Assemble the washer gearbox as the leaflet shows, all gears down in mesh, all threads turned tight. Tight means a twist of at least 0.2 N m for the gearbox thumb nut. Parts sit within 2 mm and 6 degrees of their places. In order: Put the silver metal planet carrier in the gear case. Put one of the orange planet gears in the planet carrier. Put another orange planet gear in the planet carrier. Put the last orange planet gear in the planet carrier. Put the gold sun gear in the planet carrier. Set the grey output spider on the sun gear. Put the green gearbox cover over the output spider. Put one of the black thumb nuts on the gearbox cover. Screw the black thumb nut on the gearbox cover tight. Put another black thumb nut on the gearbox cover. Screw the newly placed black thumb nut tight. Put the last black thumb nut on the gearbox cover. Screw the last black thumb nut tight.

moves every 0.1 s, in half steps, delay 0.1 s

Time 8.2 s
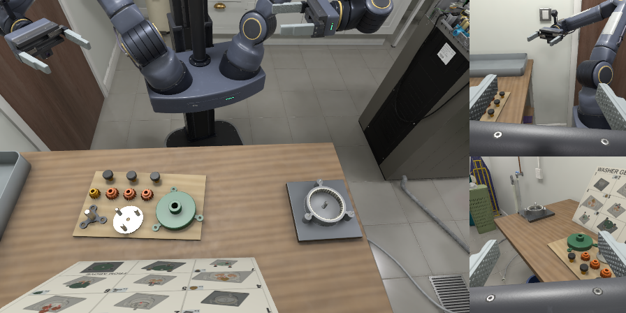C555 R405603393587512452452496412110e387568486 L529583411400507494495511599110e569554486

hold
B501500496
B504499484
R500500500 L500500500 B507498468
B510497454
B513496443
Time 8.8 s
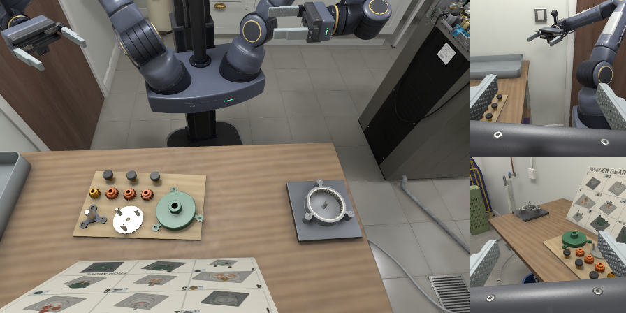C555 R400603396583512446446496416110e388568489 L525583405400507501502511599110e569554479

B515495435
B516495431
B516495430
B514496436
B512496444
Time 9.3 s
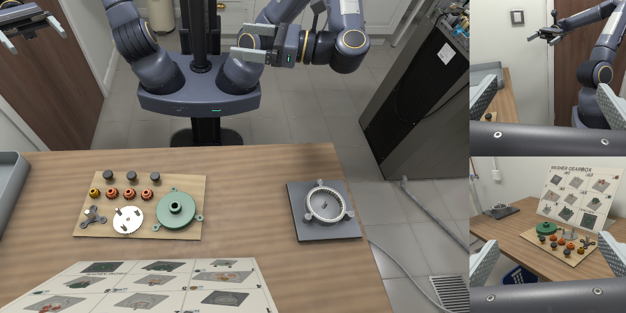C555 R380603409567512427427496432110e392568502 L504583386404507526527511596110e565555448

B510497453
B507498467
B504499482
hold
hold
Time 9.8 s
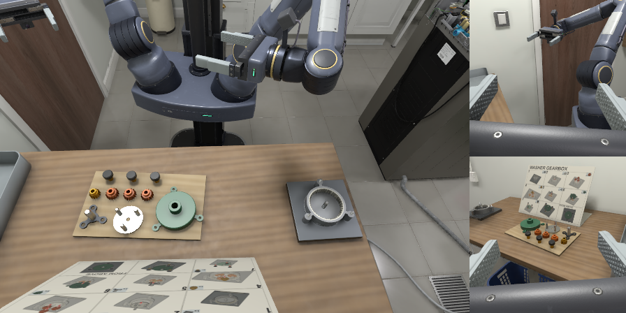C555 R372603418557512419419496442110e396568510 L491583380408507538539511592110e560555430

hold
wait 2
L500500500
L497500497
L492502492500496500500
L488504485500494500500
